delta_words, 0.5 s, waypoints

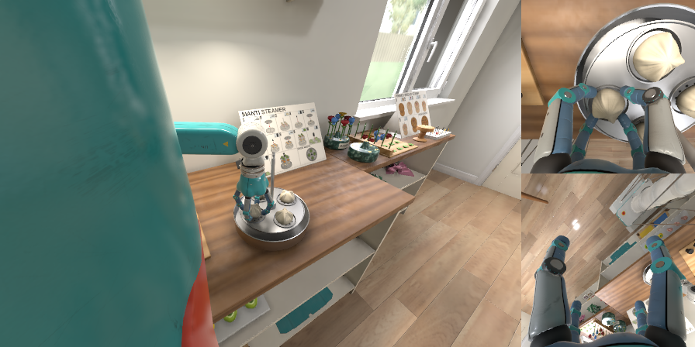R 328 -78 15, 0 100 0, -50 0 87, 126, tips 0 -73 123, 72 0 123, 0 72 123, -72 0 123. L -21 354 373, -1 100 1, 30 -1 95, 48, tips 0 31 123, 30 0 123, 0 -30 123, -31 0 123. Base. Head 60 32. Camera 427, 0 53 85, 100 0 0

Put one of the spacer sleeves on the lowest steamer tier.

R right 0 L right 0 open 13t500506500i507500500m500494500r494500500 E499500
